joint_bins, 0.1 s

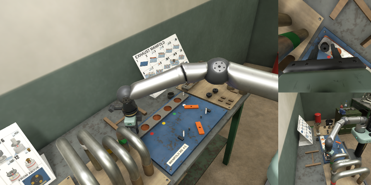R joints -13 73 55 48 -53 78 -170, 635 379 44, 0 0 -100, 67 -74 0, 43. Torso joints 535. Base. Camera 133 662 675, 67 -47 -58, -66 -74 -16

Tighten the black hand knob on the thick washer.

128 128 128 128 128 128 128 6 128 128 128 128
